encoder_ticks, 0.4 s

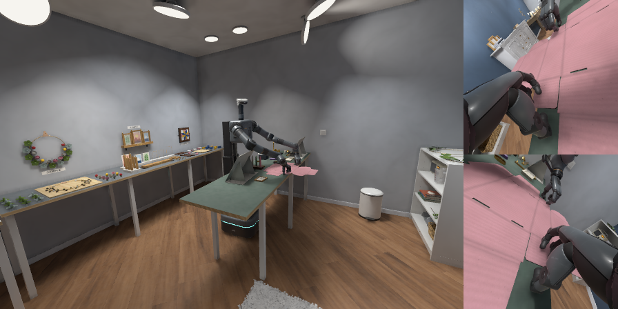R joints 50 33 -77 75 90 -28 -38, 565 -3 2, 4 10 -99, 28 95 11, 26, tips 17 17 108, 27 76 109, 6 44 75, -13 40 67. L joints 34 43 -29 46 100 -61 -83, 597 366 1, 5 -7 -100, -49 87 -9, 26, tips 18 -17 107, 27 -76 109, 6 -44 75, -13 -40 66. Torso joints 758. Base. Camera 1068 -1987 649, -50 84 -20, 87 50 -4
2618,2425,1176,2906,3069,1731,1610,26,17,17,108,27,76,109,6,44,75,-13,40,67,2432,2533,1714,2571,3181,1357,1102,26,18,-17,107,27,-76,109,6,-44,75,-13,-40,66,758,0,0,2048

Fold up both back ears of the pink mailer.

2620,2415,1177,2891,3074,1727,1604,27,18,17,108,26,75,109,6,44,75,-13,41,67,2444,2515,1716,2532,3186,1353,1078,28,17,-16,108,26,-76,109,6,-44,75,-13,-40,67,757,0,0,2048
